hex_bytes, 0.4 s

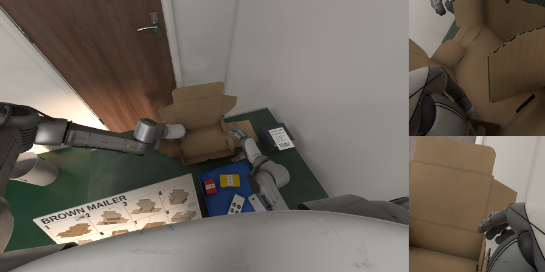R 122 649 360, -54 72 42, -6 -54 84, 104, tips 8 -15 131, 25 117 132, 7 118 133, -11 118 129. L -127 694 429, -10 94 33, -96 0 -27, 0, tips 19 -44 122, 20 -58 123, 7 -49 66, -11 -46 60. Base. Head -9 57. Camera 728, 0 84 54, 100 0 0

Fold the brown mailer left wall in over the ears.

7E695B8C1A2D7E98CB00F800800800800800800800800800800800800800800800800800800FF3800800800800800800800800800800800800800800800800800
